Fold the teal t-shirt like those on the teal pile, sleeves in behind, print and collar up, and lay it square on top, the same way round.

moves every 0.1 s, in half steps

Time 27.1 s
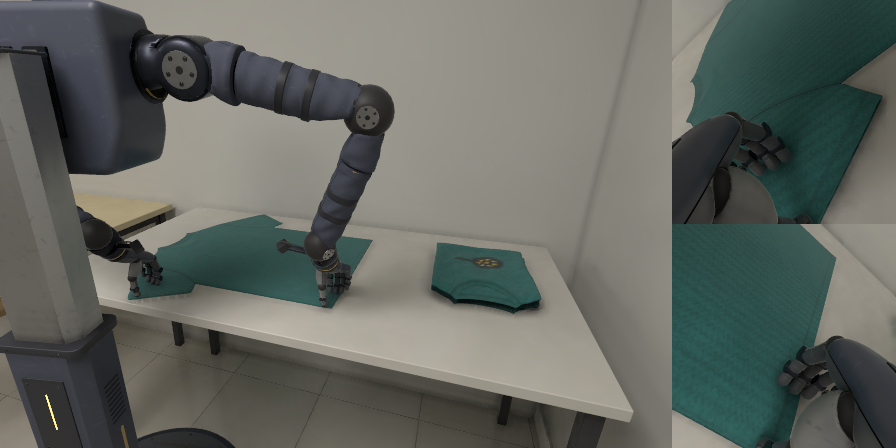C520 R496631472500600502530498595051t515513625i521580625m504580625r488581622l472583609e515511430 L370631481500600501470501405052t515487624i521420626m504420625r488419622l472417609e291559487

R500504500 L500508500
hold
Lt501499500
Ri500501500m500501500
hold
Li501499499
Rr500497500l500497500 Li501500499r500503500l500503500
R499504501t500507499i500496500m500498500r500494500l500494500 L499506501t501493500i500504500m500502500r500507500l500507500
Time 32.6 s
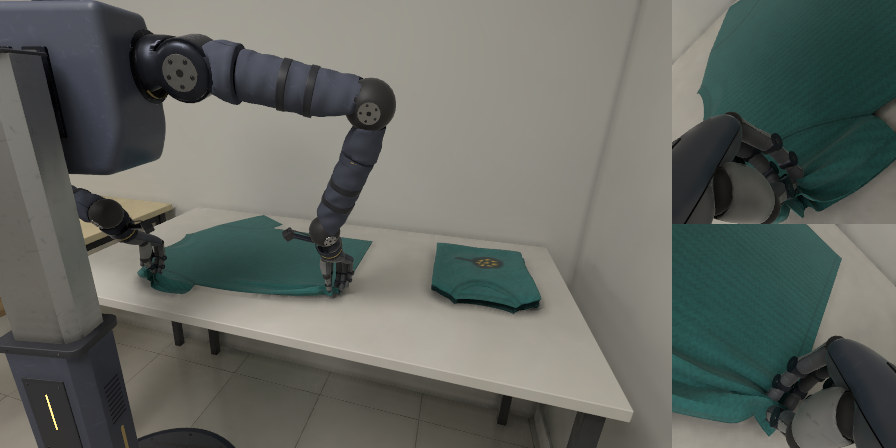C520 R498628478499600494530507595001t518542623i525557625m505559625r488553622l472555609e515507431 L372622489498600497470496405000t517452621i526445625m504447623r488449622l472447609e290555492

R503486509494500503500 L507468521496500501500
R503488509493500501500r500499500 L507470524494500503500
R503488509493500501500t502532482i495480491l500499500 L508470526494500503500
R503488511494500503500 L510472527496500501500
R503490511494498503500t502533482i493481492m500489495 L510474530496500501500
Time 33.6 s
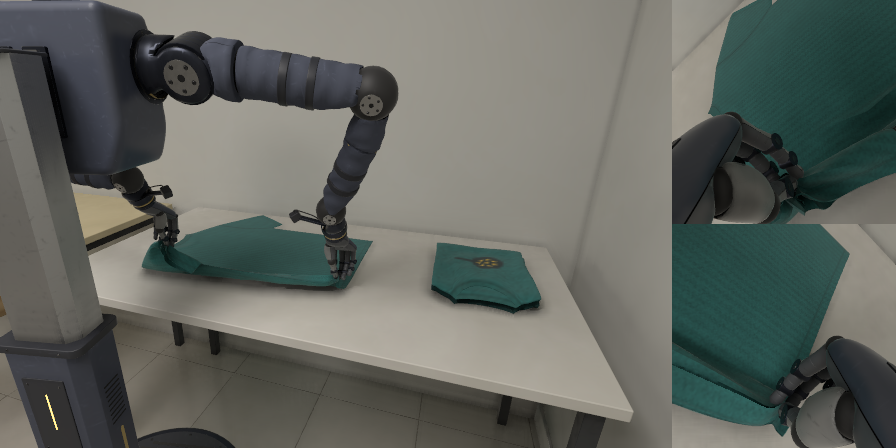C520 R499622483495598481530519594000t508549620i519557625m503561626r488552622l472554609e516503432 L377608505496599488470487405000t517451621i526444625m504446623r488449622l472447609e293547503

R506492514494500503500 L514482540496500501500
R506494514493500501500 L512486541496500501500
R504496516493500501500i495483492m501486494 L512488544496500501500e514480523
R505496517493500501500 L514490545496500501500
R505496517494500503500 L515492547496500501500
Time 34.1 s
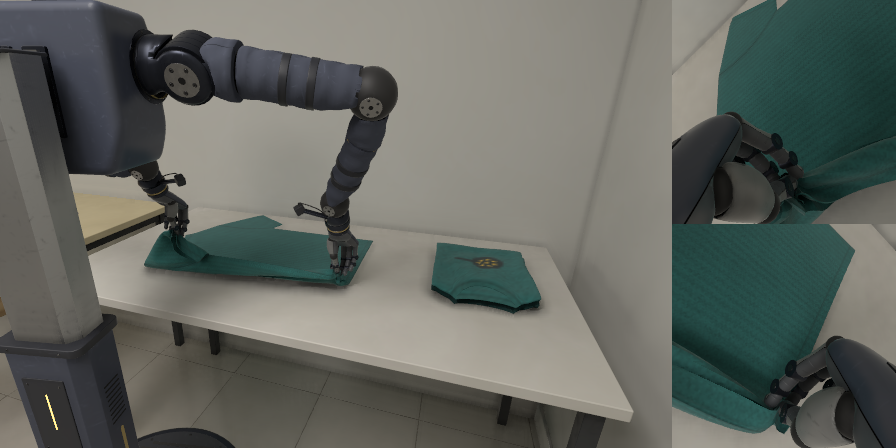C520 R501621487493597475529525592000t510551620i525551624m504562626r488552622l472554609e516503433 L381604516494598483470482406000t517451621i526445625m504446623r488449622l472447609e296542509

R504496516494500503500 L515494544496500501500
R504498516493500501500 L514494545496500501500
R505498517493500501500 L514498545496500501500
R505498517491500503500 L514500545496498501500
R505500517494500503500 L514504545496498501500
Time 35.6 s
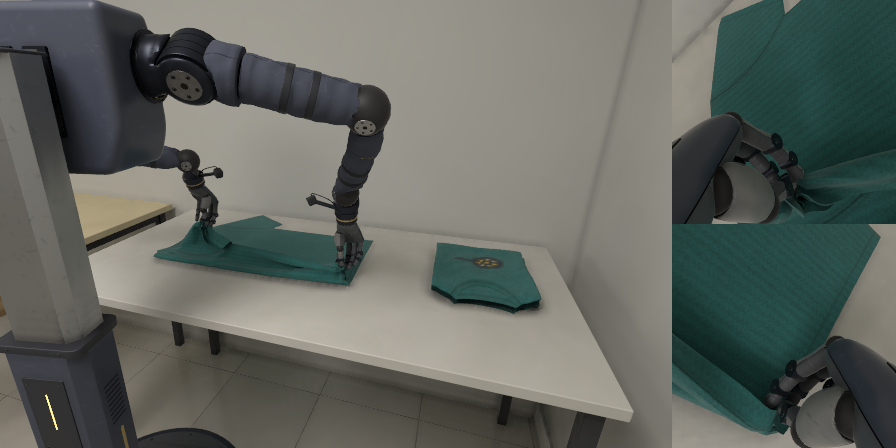C520 R504622498487590458527543586000t510551620i525551624m504561626r488552622l472554609e514511442 L391609549490595470472469409000t517451621i526445625m504446623r488449622l472447609e314537517

L501504504500500500500
hold
hold
hold
L499500501
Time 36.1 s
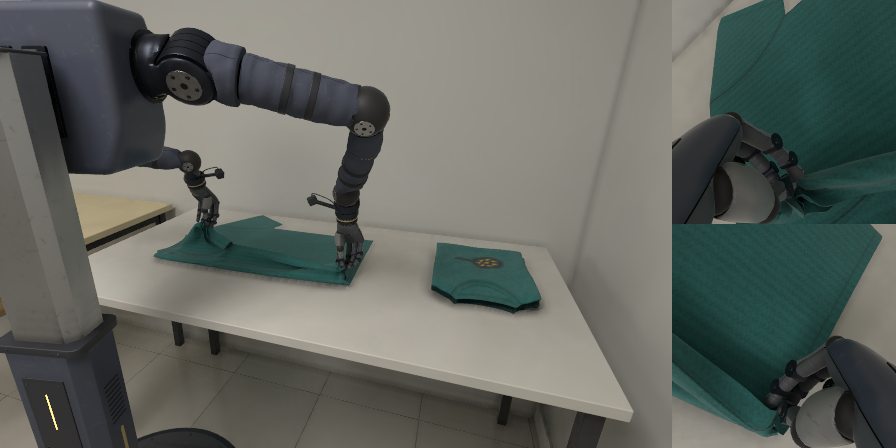C520 R504622499487590458527544586000t510551620i525551624m504561626r488552622l472554609e514511442 L392610550490595470472468409000t517451621i526445625m504446623r488449622l472447609e314537517

hold
hold
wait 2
R500502503497500500500 L503506506497500500500
R503504506496500501500 L506512511
R503504509496500501500 L507518513497500500500
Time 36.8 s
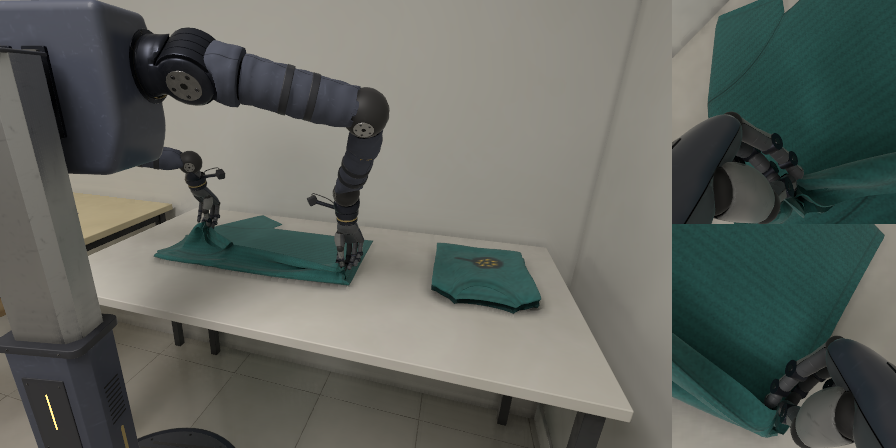C520 R504622499487589457527545585000t510551620i525551624m504561626r488552622l472554609e514512443 L392611551490595469472467410000t517451621i526445625m504446623r488449622l472447609e316538517

R504506507493500501500 L507520516496500501500
R503508506493500501500 L507522516496500501500
R504508507493500501500 L507524516496500501500
R503508506493500501500 L507526513494500500500
R501508507493500501500 L504526513494500500500
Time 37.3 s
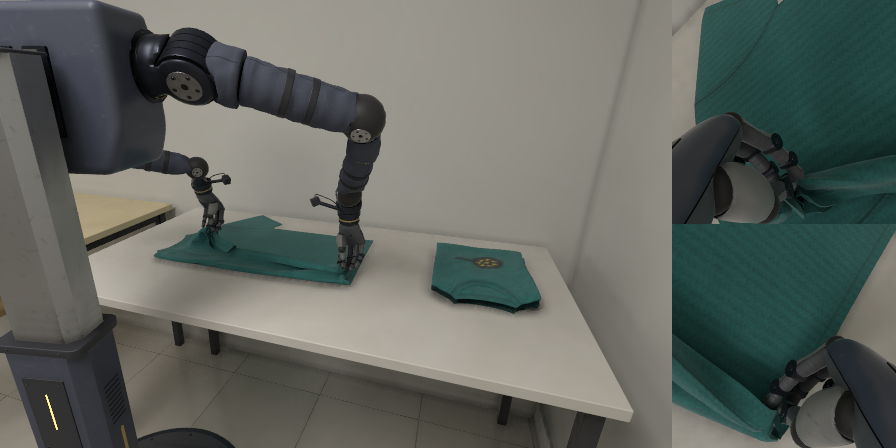C520 R505624501485586452526551582000t510551620i525551624m504561626r488552622l472554609e513515447 L394617555489593465472463411000t517451621i526445625m504446623r488449622l472447609e323539516

R503508506493500501500 L503528511496500501500
R501508504493500504500 L504528510
R501508501494500503500 L506528509497500500500
R501508501493500501500 L504526507496500501500
R501508501493500501500 L501522504
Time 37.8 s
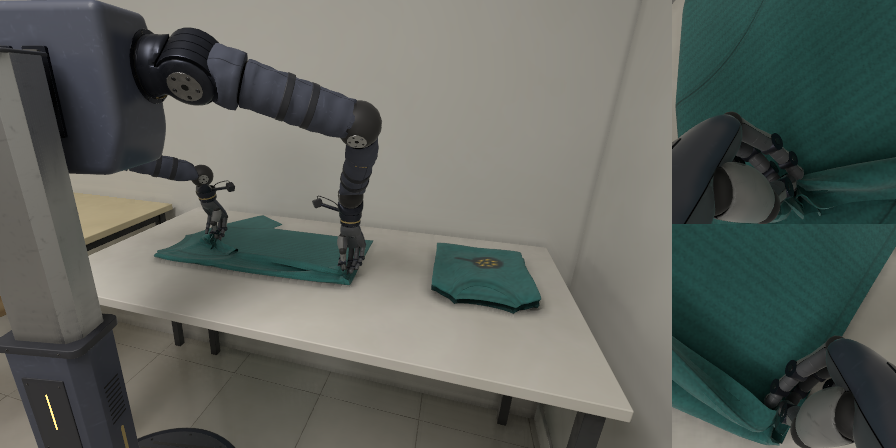C520 R506626502483583446525556579000t510551620i525551624m504561626r488552622l472554609e511518450 L395625558488591461472459413000t517451621i526445625m504446623r488449622l472447609e331541515

R501506501496500501500 L500518503499500501500
L500512503
hold
hold
R500500500
Rt509523487 Lm501507497
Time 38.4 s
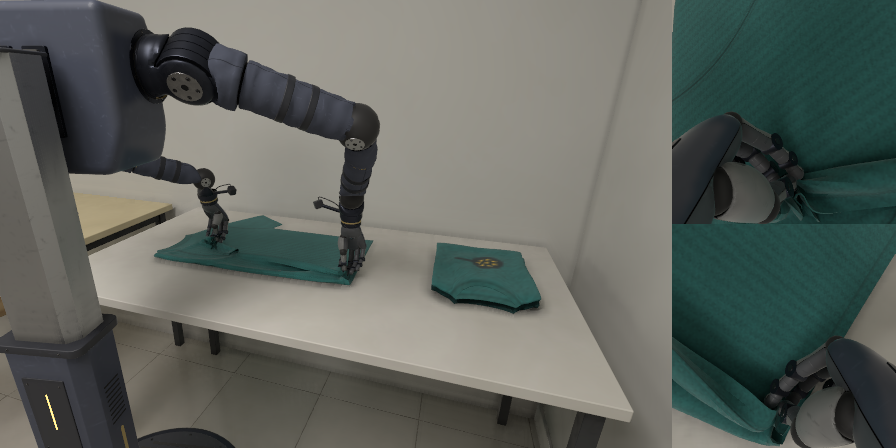C520 R506627502483581444525559577000t510551620i525551624m504561626r488552622l472554609e511519451 L395628558488591460473458413000t517451621i526445625m504446623r488449622l472447609e333542514

R500500503503500500500t508515492i495490495m501488495r500501500l500501500 L500500503501500499500t502483491i494514494m501505498r499499500l500499500
R501498504506500497500t506498501i496498499m500494498r499505500l500505500 L501498504504500499500t500500499i495505498m500499501r499494500l500495500e497494506
R501498504509500497500t505486505i498505501m500497499r500507500l501505500 L501498504504500499500t499513503i496498500m500495502r500492500l500494500
R501500504509500497500t507483505i499508501m501498499r500507500l500506500 L501498504507500499500t500516503i498496500m500494501r500493500l500494500
R501500504507500499500t509481504i498509500m501500498r500506500l500506500 L501500504t500517503i497495500m501493501r500495500l500494500
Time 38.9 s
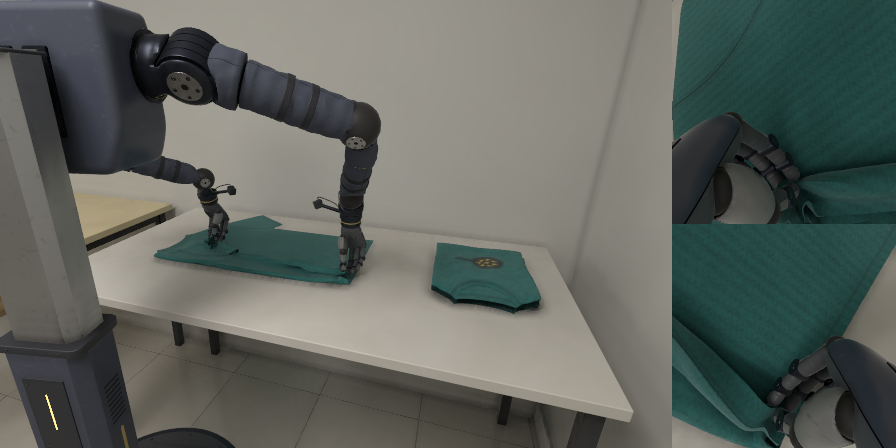C520 R506627503484584448526554580004t513539624i522557625m504559626r488558622l473559609e511519450 L396628559489592463472461412004t515461623i522442625m504442625r487442621l472441609e332541514

R501498504507500499500t503491501i498505500m500501499r500503500 L501500504504500499500t500509501i499495500m500496500r500496500l500495500
R501498504509500497500t500495500i499504500m500504500r500504500l500505500 L501500507506500497500i500496500m500497500r500496500l500495500
R501498504509500497500t499497500i500504501m500505501r500505500l500505500 L500500506507500499500t500503500i500496500m500496500r500495500l500495500
R501498504509500497500t499498500i500503500l500504500 L501498504507502499500
R500498506507500499500t499497500i500503500m500504500r500504500l500504500 L501498504506502497500t500504500i500496500m500496500r500496500l501496500
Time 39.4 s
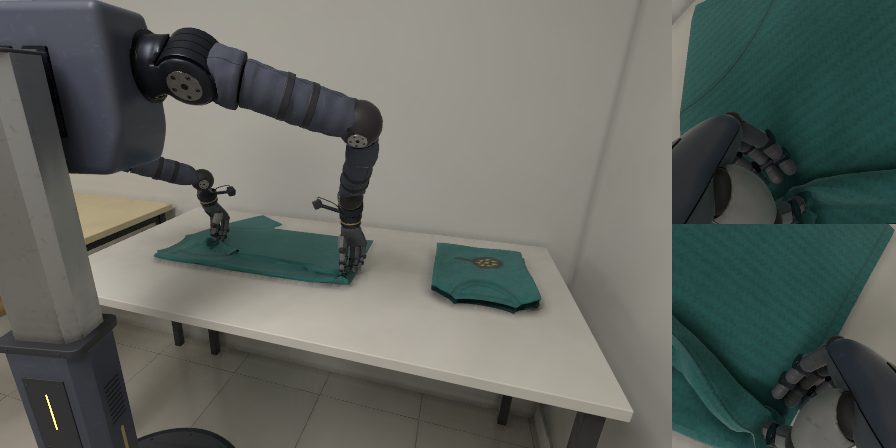C520 R507627505486588454527548583020t516529624i521565626m504564625r488565622l472567609e512517448 L396628561490594468472466410021t515471624i521436625m504435625r487435621l472433609e331541514

R500500506507500499500t499497500i500503500m500503500r500503500l500503500 L501500504504500499500r500497500
R501500507509500497500t500497500i500503500m500503500r500503500l500503500 L503500506504500499500t500504500i500496500m500496500r500496500l500496500
R501500504509500497500t500496500i500504500m500503500r500503500l500503500 L503500506506500497500i500497500r500497500l500497500
R501498504509500497500m500503500r500503500l500503500 L500500506506500497500t500504500i500496500m500496500r500496500l500496500
R501498504507500499500t500496500i500504500m500504500r500504500l500504500 L500498506507500499500i500497500m500497500r500497500l500497500
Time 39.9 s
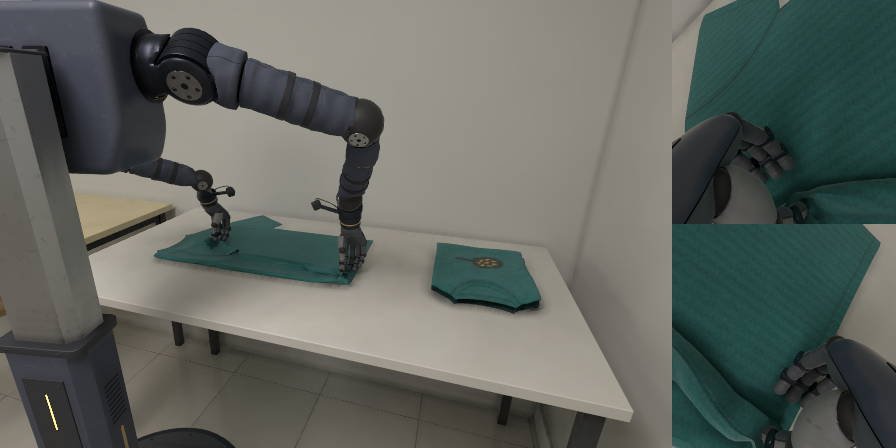C520 R507627506488591461528541587031t515524624i521570625m504570626r488570622l472572609e512517447 L397628563492596473471471409032t515476624i521430625m504430625r487429622l473427609e330541514

R501498504507500499500 L501498504
L501500501503500500500
R500500500501500499500 Lt500501500l500499500
R500500500
hold
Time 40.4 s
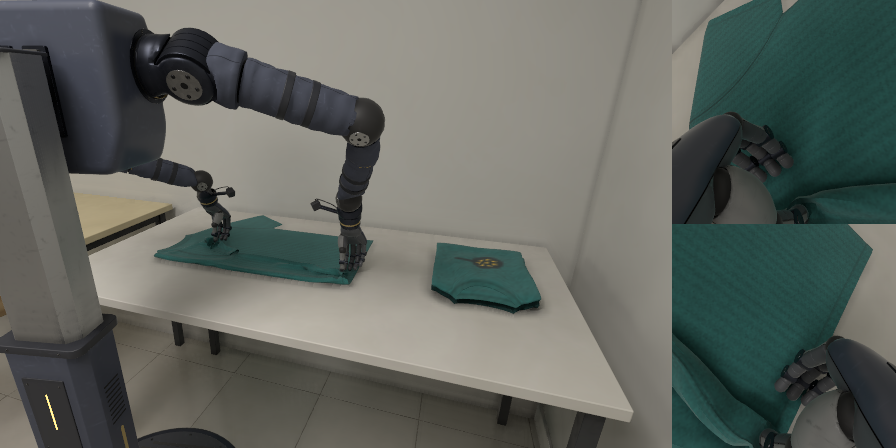C520 R508627507489593464528538588036t515521624i521573625m504573626r488573622l472575609e512517446 L397628563492596475470474408036t515479624i521428625m504428625r487427622l472425609e330542514

R499496501 L499496501
R499476504506498497500 L497478503503498497500
R497454506513496496500 L497458506507496496500
R493442507516496496500 L496446507509496497500
R490440510516496496500 L494444506509496497500
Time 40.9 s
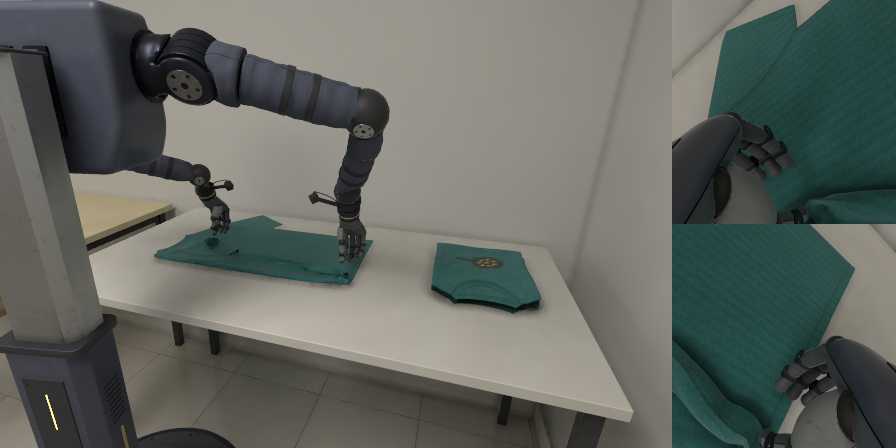C520 R507619509492595471527530591036t515521624i521573625m504573626r488573622l472575609e514511442 L396620565494598479472478407036t515479624i521428625m504428625r487427622l472425609e325540516

R489446517514494497500 L493448507509494497500e470480515
R487454521511494497500i500499500r500499500 L491454511507494499500t500499500
R483458525507494499500 L487458513506494500500t501500500
R480458528506494500500t500501500m500499500l500499500 L483458514504494499500l500501500
R473456532507494499500 L474456514504494499500
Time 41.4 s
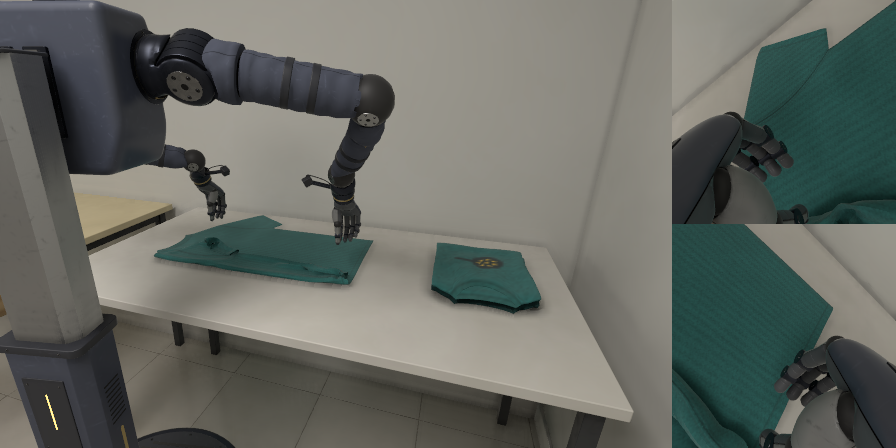C520 R504608514495598479523521595036t515521624i521572625m504573626r488573622l472575609e516506439 L394609567496599485477485404036t515478624i521428625m504428625r487427622l472425609e318535519

R466456534507494499500 L466456517504494499500r500501500
R461456541507492499500 L460456519504494499500t500495500i500502500m500502500
R457458545506492500500r500499500 L455458519504492499500t499500500i500499500m500501500
R451460548506494500500e497506525 L449460522506492500500t500496500i500502500m500502500e455474505
R449462550507494499500i500499500 L442462523504492501500t500501500i500501500m500501500l500501500
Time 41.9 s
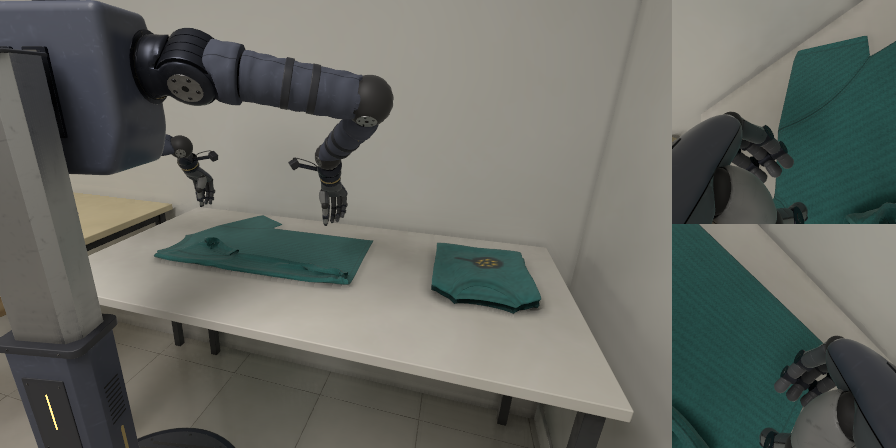C520 R493595526497599486517515597034t515522624i521572625m504572626r488572622l472574609e515506442 L383596573498600490483490402033t515476624i521428625m504429625r487428621l472426609e306530520

R443464553507492499500 L435464525503494500500i500501500m499500500
R439468557507492499500t500501500m500499500l500499500 L430466523504494499500m500499500
R433472560507492499500 L426468525504492499500
R431474562507494499500t500501500i500499500 L421474525504492499500m500501500r500501500
R430478563506494500500 L418478527504494499500m500501500e444476485
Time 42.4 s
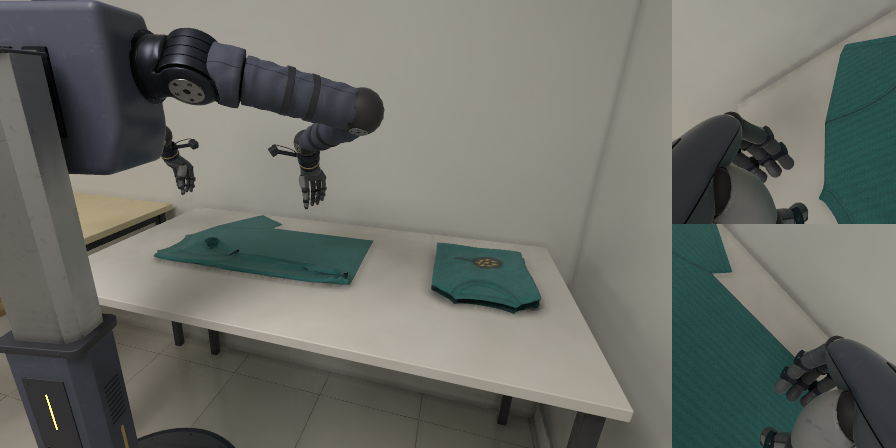C520 R476587542499600492510508599033t515523624i521571625m504571626r488572622l472573609e512513454 L364587580500600494490494401033t515477624i521429625m504429625r487428621l472427609e291525518

R429480564506494500500 L416480526504494501500
R429484564507494499500 L416482526504494501500
R430488563507494499500r500499500 L418488525504494499500l500501500
R430492560506494500500e463522565 L418492525504494499500t500496500i500502500m500501500
R433492557506494500500e461516563 L419494523503494500500t500501500i500499500m500501500
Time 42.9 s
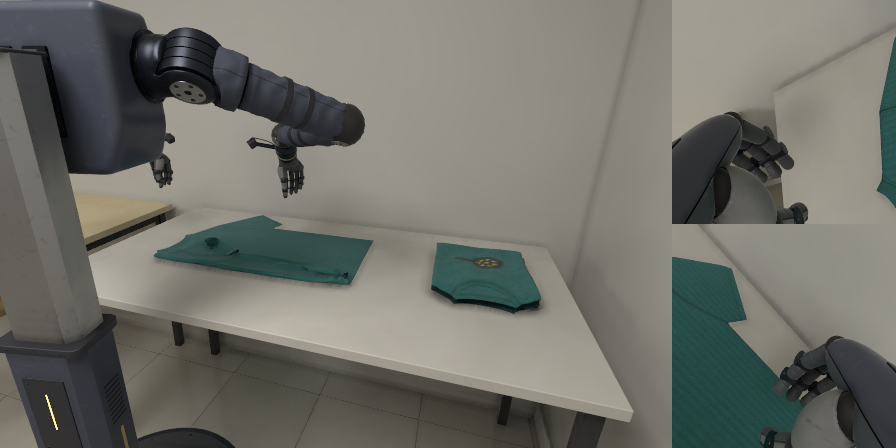C520 R457583559500600497505503600032t515523624i521570625m504571625r488571622l472573609e503520471 L341583587500600498496498400032t515476624i521430625m504430625r487429621l472427609e278520512

R439496555506496500500 L426496522503496500500t499500500i500500501m501500500
R446498548504496499500 L435496519503496500500t500501500i500500501m500499500
R467498529 L460498511i500501500
R487500510
L500500500
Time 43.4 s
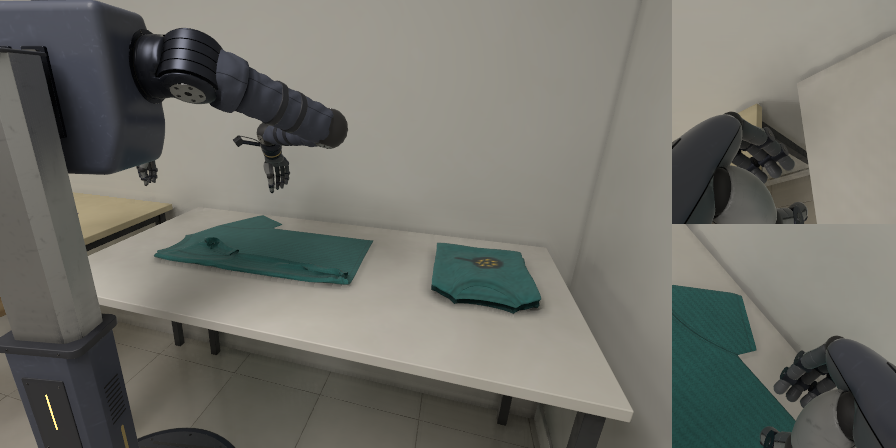C520 R446582569501600500502500600032t515523624i521570625m504571625r488571622l472573609e496524482 L328583591500600500498500400032t515477624i521430626m504430625r487429621l472427609e272518509

R503500497
L501500499
hold
B500500498
B500500494
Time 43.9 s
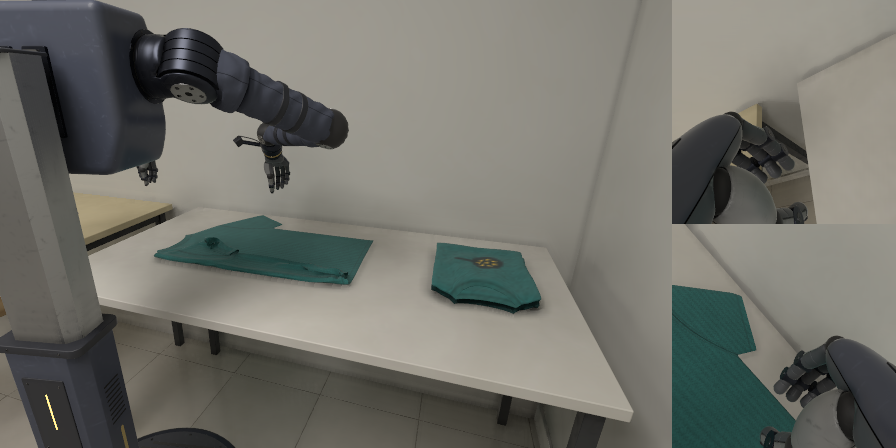C520 R446582569500600500502500600032t515523624i521570625m504571625r488571622l472573609e496524481 L328583591500600500498500400032t515477624i521430625m504429625r487429621l472427609e272519509

B500500486
B500500478
R504500499 B500500471
L504498501 B500500464
R501500499 B500500457
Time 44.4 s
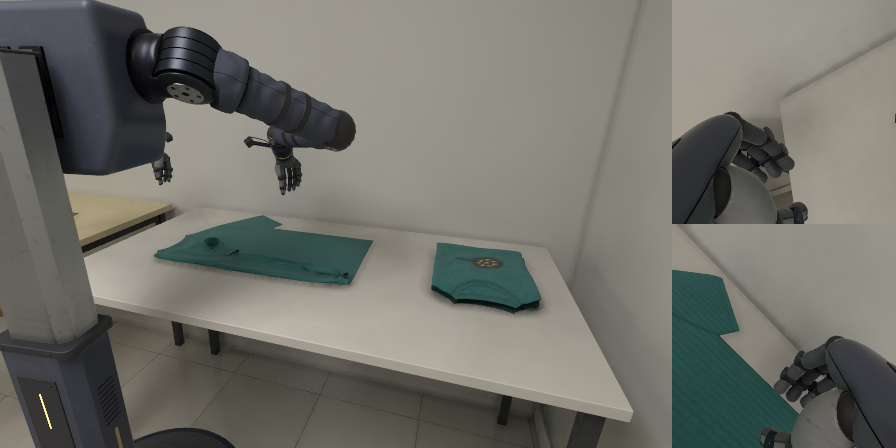C520 R459582562500600500511500599032t515523624i521570625m504571625r488571622l472573609e500524471 L343583594500600500489500401032t515477624i521430625m504429625r487429621l472427609e280519518

B500500451
R501500499 L501500499 B500500446
B500500440
R501500499 B500500435
B500500430
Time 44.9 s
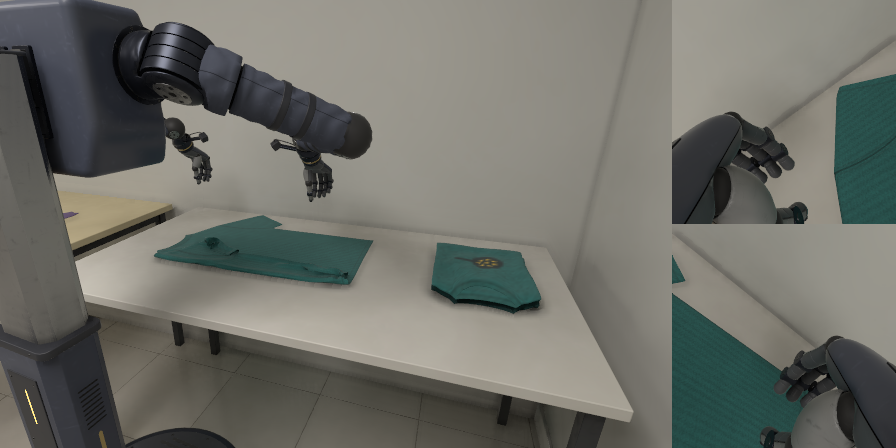C520 R483582545500600500529500596032t515523624i521570625m504571625r488571622l472573609e507524444 L375583598500600500471500404032t515477624i521430625m504429625r487429621l472427609e302519536

R501500499 L501498499 B500500426
B500500423
B500500420
L501500499 B500500418
B500500416
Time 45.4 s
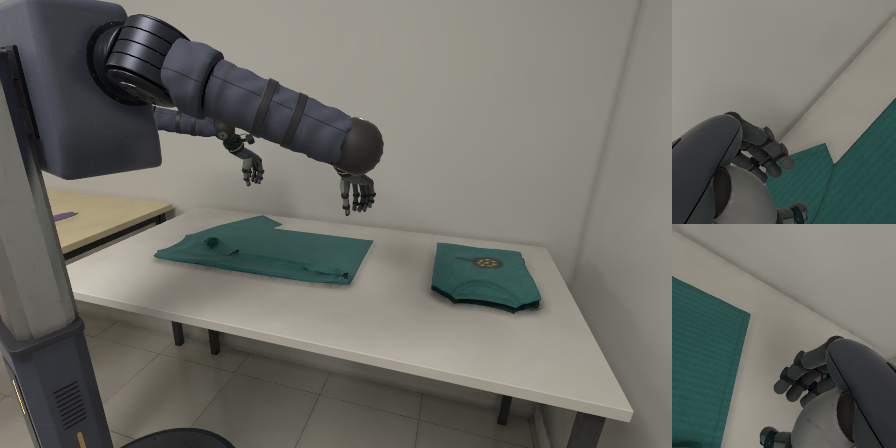C520 R515582505500600500557500582032t515523624i521570625m504571625r488571622l472573609e507523405 L429582589500600500443500418032t515477624i521430625m504429625r487429621l472427609e337519552

B500500415
B500500414
B500500415
B500500416
R499498499 B500500417
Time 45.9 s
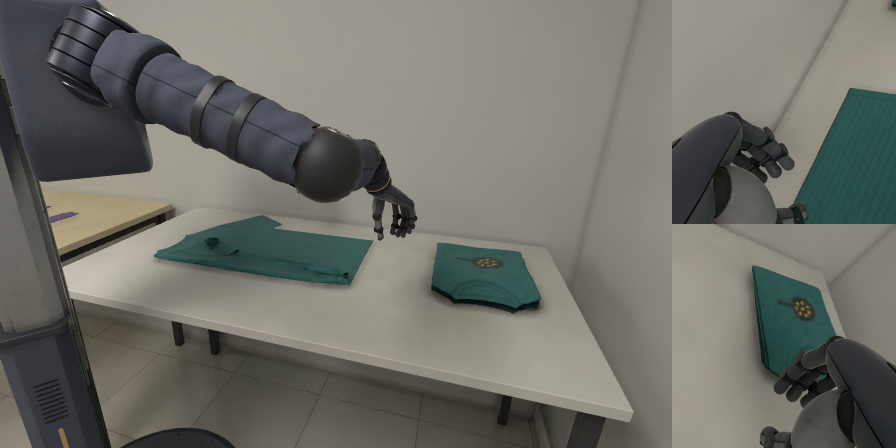C520 R532582463500600500578500563032t515523624i521570625m504571625r488571622l472573609e495523365 L474583568500600500422500437032t515477624i521430625m504429625r487429621l472427609e379519558

B500500419
B500500422
B500500426
R499500501 B500500430
B500500435
